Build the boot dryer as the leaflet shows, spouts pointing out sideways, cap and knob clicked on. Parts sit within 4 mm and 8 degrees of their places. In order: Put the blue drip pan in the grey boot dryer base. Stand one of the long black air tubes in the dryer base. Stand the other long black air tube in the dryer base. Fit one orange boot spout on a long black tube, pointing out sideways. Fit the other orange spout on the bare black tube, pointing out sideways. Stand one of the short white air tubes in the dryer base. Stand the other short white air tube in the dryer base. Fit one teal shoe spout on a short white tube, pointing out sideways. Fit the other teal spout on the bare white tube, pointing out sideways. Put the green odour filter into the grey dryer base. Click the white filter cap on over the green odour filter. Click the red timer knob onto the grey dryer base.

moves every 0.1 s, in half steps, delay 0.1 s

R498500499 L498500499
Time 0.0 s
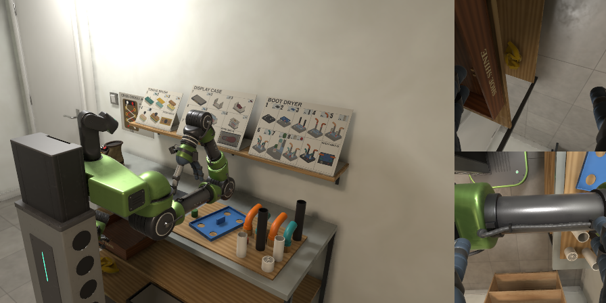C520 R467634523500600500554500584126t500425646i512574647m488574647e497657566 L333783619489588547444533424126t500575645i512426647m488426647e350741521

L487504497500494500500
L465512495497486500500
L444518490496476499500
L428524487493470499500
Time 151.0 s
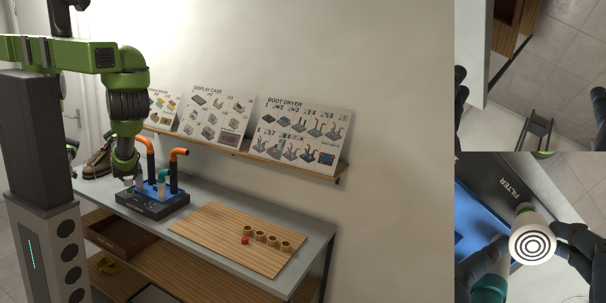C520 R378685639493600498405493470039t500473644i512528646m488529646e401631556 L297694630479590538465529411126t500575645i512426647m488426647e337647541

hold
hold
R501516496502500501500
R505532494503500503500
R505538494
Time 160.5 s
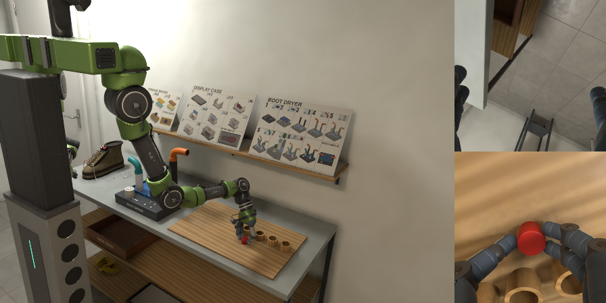C520 R527717560498600503439496579026t500478646i512520647m488520647e449645522 L297693630479590538465529411126t500575645i512426647m488426647e337647541

Rt500530485i500477490m500477490
R498496499t500539476i500469484m500469484
R492476501504498495500t500536478
R481456505506496492500i500468484m500468484
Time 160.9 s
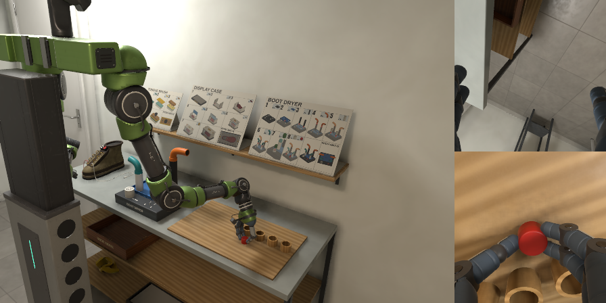C520 R527716560498600504438496579020t500482643i512519646m488519646e448645522 L297693630479590538465529411126t500575645i512426647m488426647e337647541

R450440516510490488500t500534480
R419436529512484486500
R394442539512478489500
R381450546509474492500
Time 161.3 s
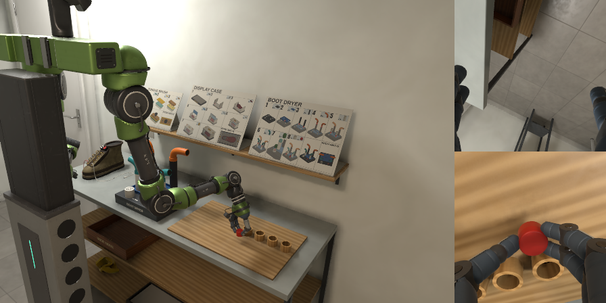C520 R517707564505599510432496573020t500482643i512519646m488519646e437648515 L297693630479590538465529411126t500575645i512426647m488426647e337647541

R377458548507470495500
R374464548505468497500
R374468548504466501500
R372470550503464503500
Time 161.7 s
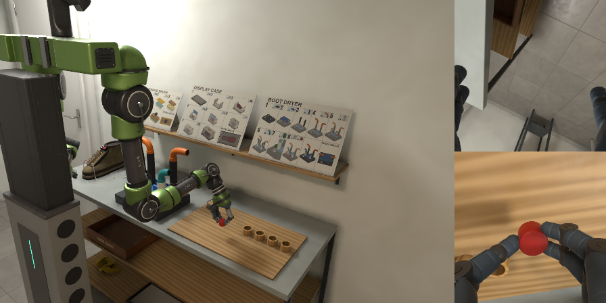C520 R496700572505599514420496560020t500482643i512519646m488519646e426650507 L297694630479590538465529411126t500575645i512426647m488426647e337647541

R373472553503462503500
R373474553503462503500
R373478553500460503500
R374478554499460504500
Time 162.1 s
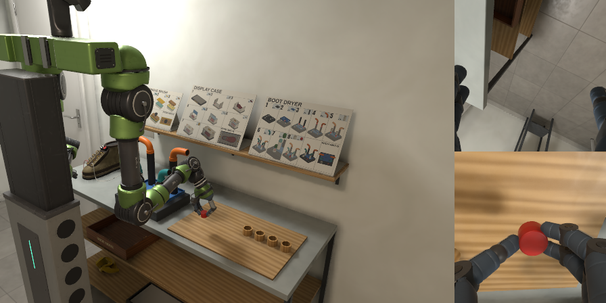C520 R473695582501599515408495539020t500482643i512519646m488519646e423650502 L297694630479590538465529411126t500575645i512426647m488426647e337647541

R373480556499460504500
R373482556499460504500
R375482557499460504500
R373484558499460504500
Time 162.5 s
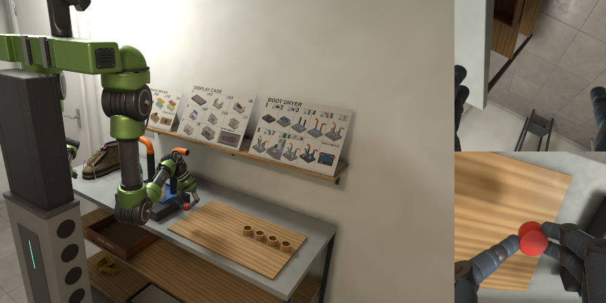C520 R452692591496599514402494518020t500482643i512519646m488519646e424650502 L297694630479590538465529411126t500575645i512426647m488426647e337647541

R375484560499462504500
R374486561497464503500
R375486563496466505500
R375490565495468503500
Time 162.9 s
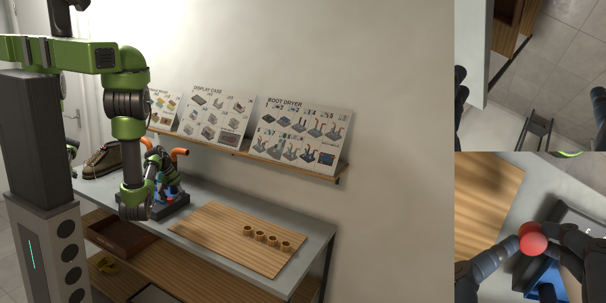C520 R431690602492599511400492498020t500482643i512519646m488519646e424650509 L297694630479590538465529411126t500575645i512426647m488426647e337647541

R378492568492470504500
R383496572489474501500
R406502573486480501500t500533481i500467483
R431506567484486500500
